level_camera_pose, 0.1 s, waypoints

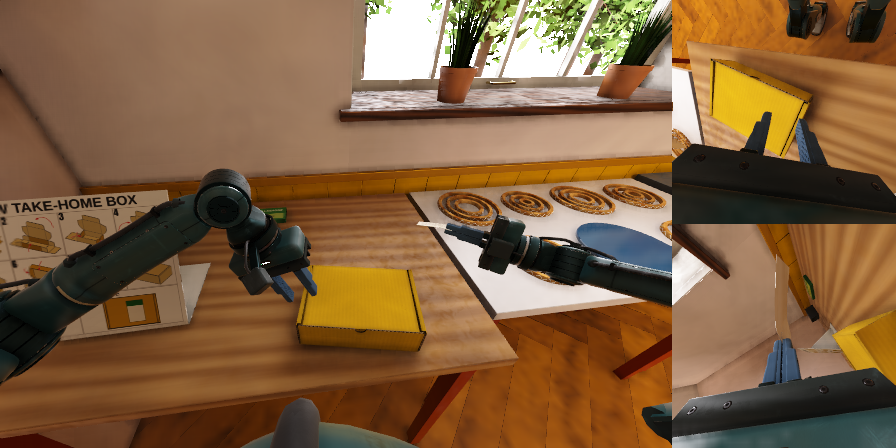R 259 340 429, -84 2 54, -18 94 -31, 0. L -64 353 272, 37 93 3, -93 37 -2, 35. Base. Head -7 37. Camera 516, 0 60 80, 100 0 0
R565585357416502554482594469000 L484588318537593503407537498035 B500500500 E500500

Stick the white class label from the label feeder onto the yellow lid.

R551587346409502541487594467000 L496584328525597502403525501035 E504500
